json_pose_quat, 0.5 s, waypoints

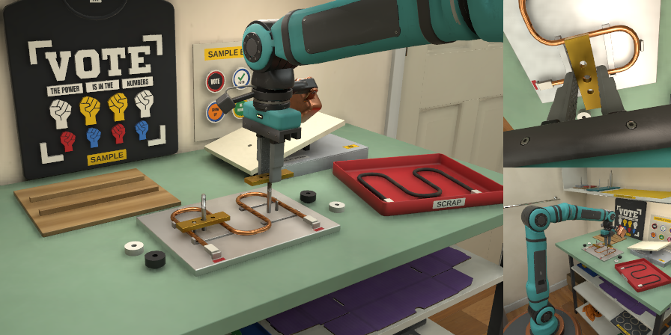R 679 42 90, 0 0 -100, 100 1 0, 24. Camera -69 590 432, 78 -53 -34, -56 -83 2
{"arm": {"position": [0.679, 0.042, 0.090], "rotation": [0.001, -0.705, -0.709, 0.000], "gripper": 0.024}}

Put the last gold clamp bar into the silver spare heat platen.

{"arm": {"position": [0.679, 0.042, 0.074], "rotation": [0.000, -0.705, -0.709, 0.000], "gripper": 0.000}}
